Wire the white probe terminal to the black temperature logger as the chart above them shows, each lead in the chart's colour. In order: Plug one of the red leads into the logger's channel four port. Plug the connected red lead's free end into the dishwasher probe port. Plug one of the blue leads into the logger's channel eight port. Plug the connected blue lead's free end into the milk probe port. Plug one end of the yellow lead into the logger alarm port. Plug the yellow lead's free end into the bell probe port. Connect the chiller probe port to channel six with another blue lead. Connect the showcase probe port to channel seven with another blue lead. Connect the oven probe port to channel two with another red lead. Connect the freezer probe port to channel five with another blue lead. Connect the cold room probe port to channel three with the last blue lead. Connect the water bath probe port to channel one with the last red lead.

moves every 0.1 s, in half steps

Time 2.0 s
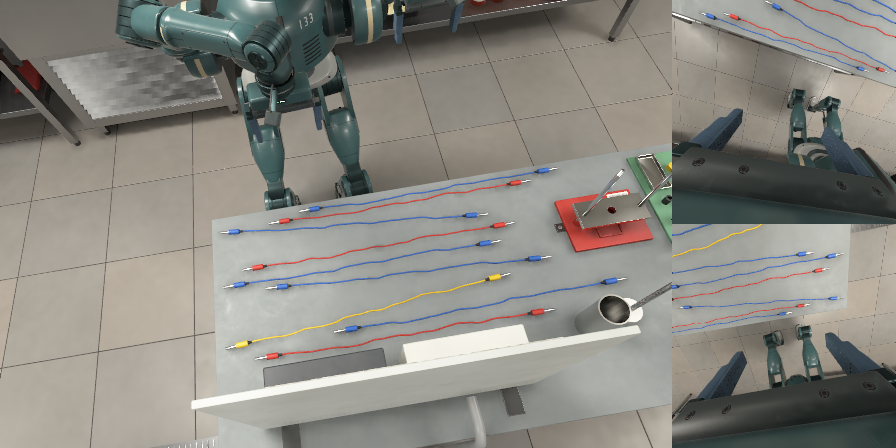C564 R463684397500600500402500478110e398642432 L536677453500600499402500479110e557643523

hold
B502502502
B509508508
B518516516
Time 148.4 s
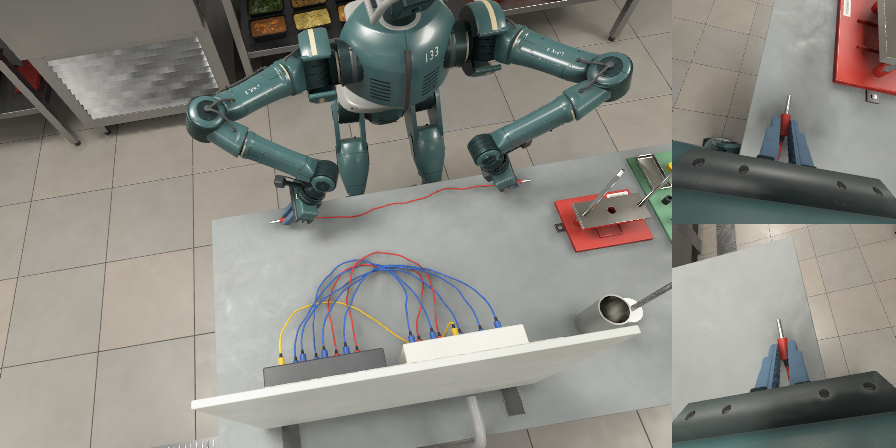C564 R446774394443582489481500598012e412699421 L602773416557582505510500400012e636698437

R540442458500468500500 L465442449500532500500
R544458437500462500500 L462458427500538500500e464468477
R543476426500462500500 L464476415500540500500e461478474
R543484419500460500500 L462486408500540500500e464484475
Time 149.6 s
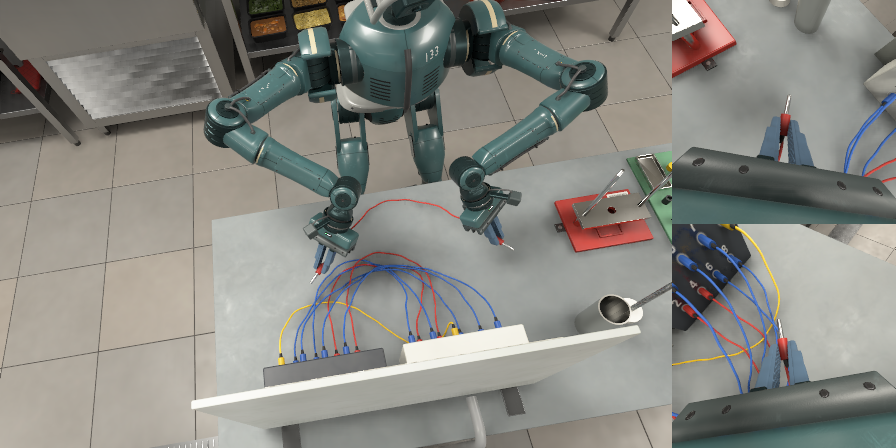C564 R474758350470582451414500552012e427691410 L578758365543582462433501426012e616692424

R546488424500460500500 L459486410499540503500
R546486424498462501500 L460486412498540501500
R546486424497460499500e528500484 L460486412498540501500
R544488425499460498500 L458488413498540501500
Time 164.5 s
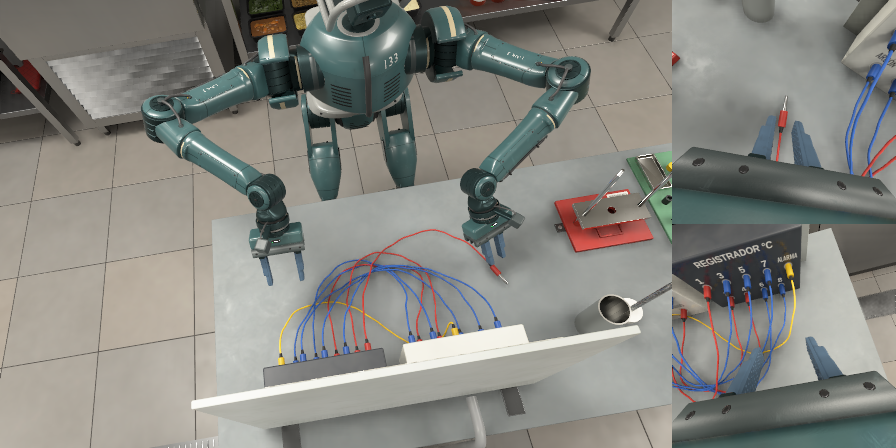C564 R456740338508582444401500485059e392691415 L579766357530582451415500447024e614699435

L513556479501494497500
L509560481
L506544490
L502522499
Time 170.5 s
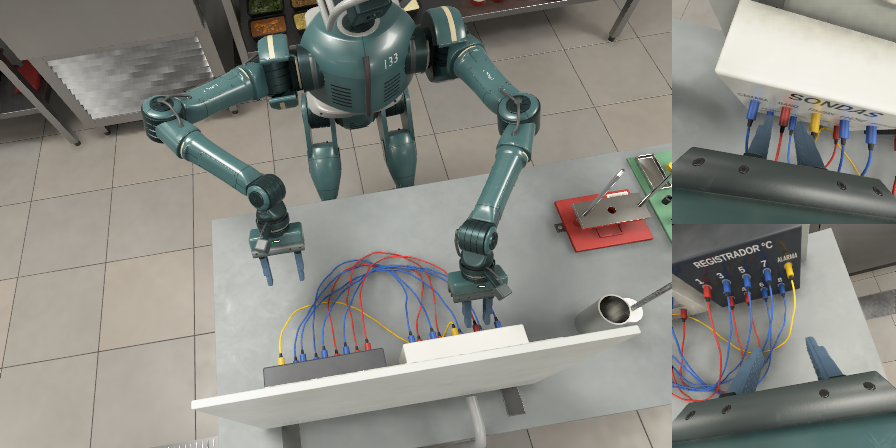C564 R456740338508582444401500485059e392691415 L558750316509582444401500485031e586701415

L499466589
L499472598500500500514
L500478602
L500480599500500500509
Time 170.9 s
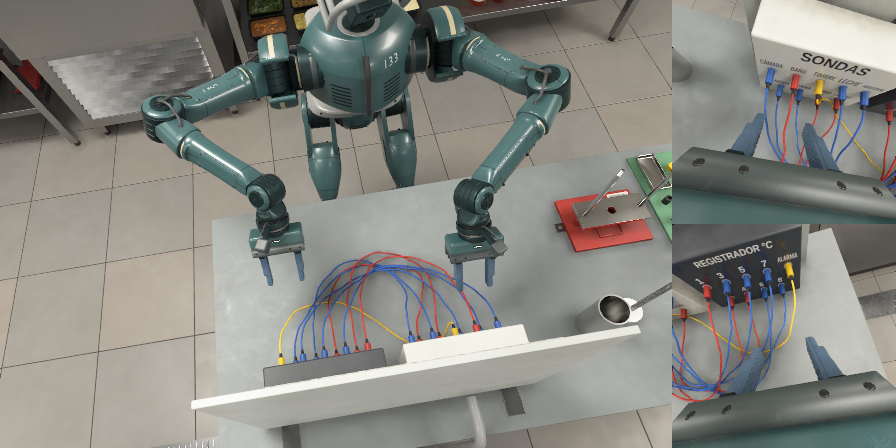C564 R456740338508582444401500485059e392691415 L558744336509582443401500485053e601692425

L500482586
L500484567
L501492537
hold
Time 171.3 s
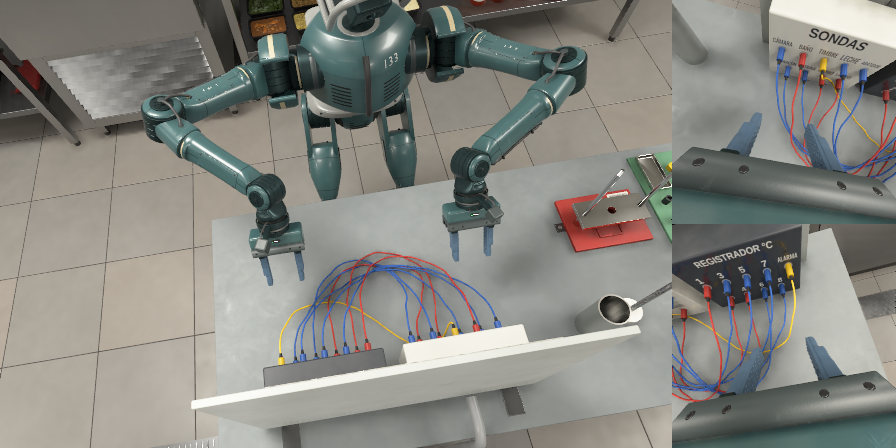C564 R456740339508582444401500485059e392691415 L558740350509581443401500485060e608689433

hold
hold
hold
hold
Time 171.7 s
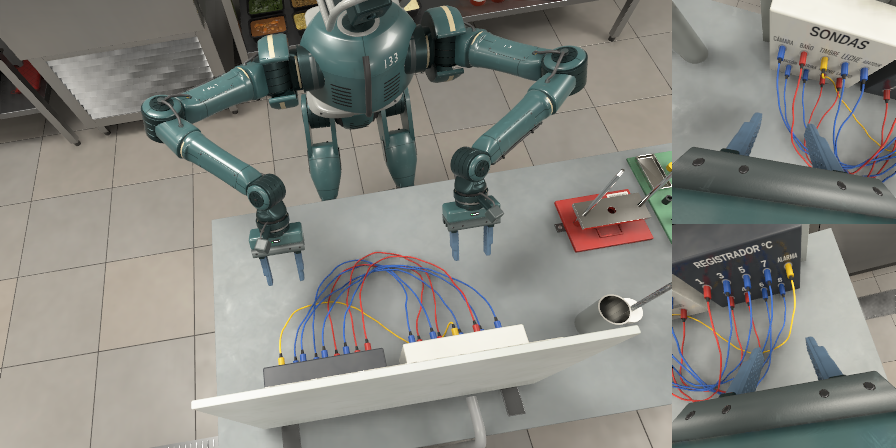C564 R456740338508582444401500485059e392691415 L558740350509582443401500485060e608689433

hold
hold
hold
hold
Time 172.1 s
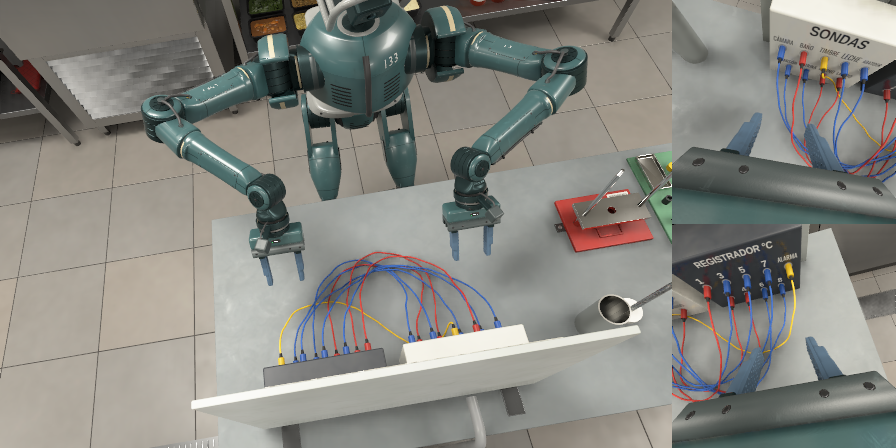C564 R456740338508582444401500485059e392691415 L558740350509582443401500485060e608689433

hold
hold
hold
hold
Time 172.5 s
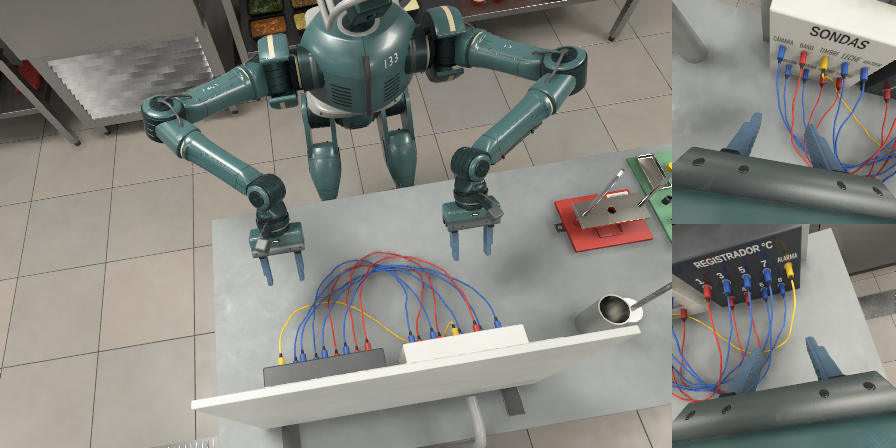C564 R456740338508582444401500485059e392691415 L558740350509582443401500485060e608689433

done
